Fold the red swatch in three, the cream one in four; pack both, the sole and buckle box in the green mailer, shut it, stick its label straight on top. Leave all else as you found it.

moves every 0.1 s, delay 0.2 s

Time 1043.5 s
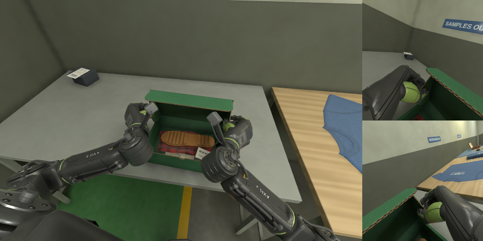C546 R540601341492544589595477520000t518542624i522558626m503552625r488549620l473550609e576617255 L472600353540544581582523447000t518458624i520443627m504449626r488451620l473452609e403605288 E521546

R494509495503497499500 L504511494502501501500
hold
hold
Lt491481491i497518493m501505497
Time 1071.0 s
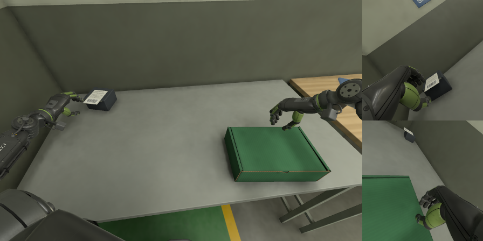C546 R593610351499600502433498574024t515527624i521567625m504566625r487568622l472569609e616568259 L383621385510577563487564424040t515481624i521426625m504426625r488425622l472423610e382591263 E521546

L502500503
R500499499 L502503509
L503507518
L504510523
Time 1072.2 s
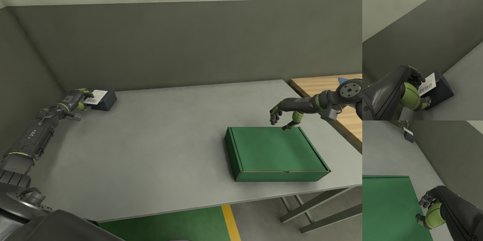C546 R593610351499600502433498574024t515527624i521567625m504566625r487568622l472569609e616568259 L386629405510577563488564424040t515481624i521426625m504426625r488425622l472423610e394597284 E521546

L502498507
L501498504t500495500i500505500m500504500r500506500l500504500
hold
L501497499t500495500i500505500m500504500r500506500l500504500
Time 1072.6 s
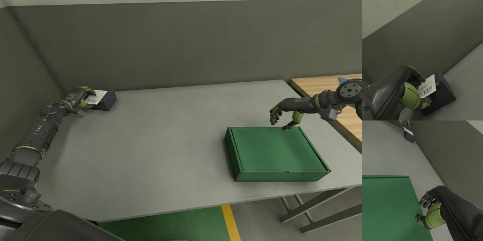C546 R593610351499600502433498574024t515527624i521567625m504566625r487568622l472569609e616568259 L387629408510577563488564424038t515480624i521427626m504427625r488427622l472424610e396597288 E521546

L501496498t500496500i500506500m500504500r500506500l500505500
L500495497t500496500i500505500m500504500r500506500
L500496497t500496500i500506500m500504500r500506500l500505500
L500496497t500495500i500506500m500504500r500506500l500505500
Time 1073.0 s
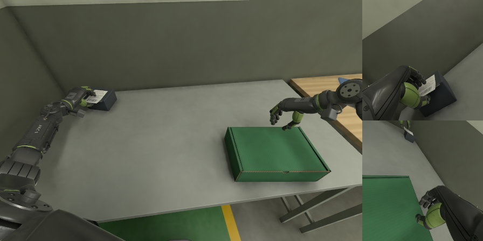C546 R593610351499600502433498574024t515527624i521567625m504566625r487568622l472569609e616568259 L387628408510577563488564424026t515474625i521434626m504432625r488435622l472430610e395596288 E521546

L501496498t500495500i500506500m500504501r500506500l500506500
L501495498t500495500i500506500m500504501r500506500l500506500
L500495497t500495500i500506500m500505500r500506499l501506500
L500495497t499495500i500506500m500506500r500506499l501506500
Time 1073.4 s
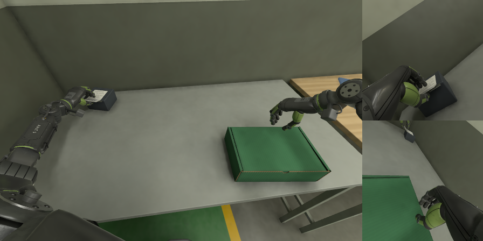C546 R593610351499600502433498574024t515527624i521567625m504566625r487568622l472569609e616568259 L387627408510577563488564424014t516468625i521441626m504437626r488442622l472437610e394596287 E521546

Lt499495500i500506500m500506500r500505500l500506500
L501496498t500495500i500505500m500506500l500506500
L501496497t500495500m500506500
L500496497t500494499m500506499
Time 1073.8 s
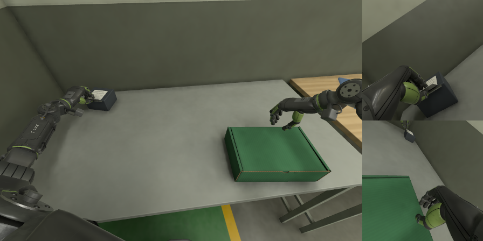C546 R593610351499600502433498574024t515527624i521567625m504566625r487568622l472569609e616568259 L387626407510577563488564424002t515463625i521448626m504444626r488448622l472444610e393595286 E521546

L500496497t501496498i499505498m500501499r500504500l500505500
Lt501492497i499507498
Lt501487495i499508497m500501498
hold
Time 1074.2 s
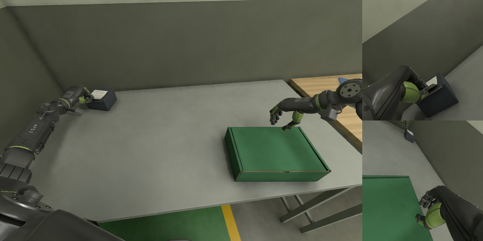C546 R593610351499600502433498574024t515527624i521567625m504566625r487568622l472569609e616568259 L387625407510577563488564424000t515462625i521450626m504447625r488452622l472449610e393595286 E521546

Lm500502499r500503499
Li499509497
hold
hold
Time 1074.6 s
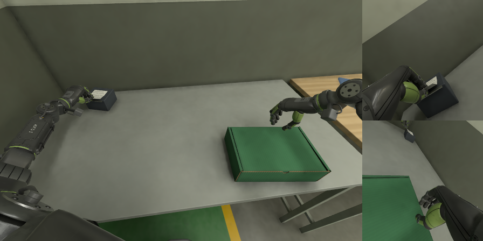C546 R593610351499600502433498574024t515527624i521567625m504566625r487568622l472569609e616568259 L387625407510577563488564424000t515460624i521449626m504448624r487452622l472451610e393595286 E521546

L501495500
L501491501
L501486503
L501482505
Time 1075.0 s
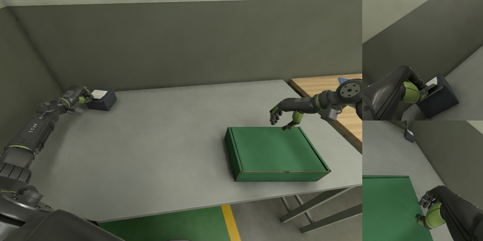C546 R593610351499600502433498574024t515527624i521567625m504566625r487568622l472569609e616568259 L387624407510577563488564424000t515460624i520449626m504448624r487454622l472451610e392594286 E521546

L502480506
L502480506e500492508
L502480506e501493508
L502481506e499491508
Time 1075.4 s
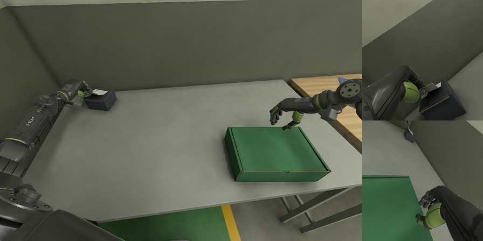C546 R593610351499600502433498574024t515527624i521567625m504566625r487568622l472569609e616568259 L387615411510577563488564424000t514460624i520450626m504447625r487455621l472451610e391589289 E521546

L502479505501501500500t502490497m500503499e497488506
L501477502e495486503
L501473498e491482499
L501472495e489481496
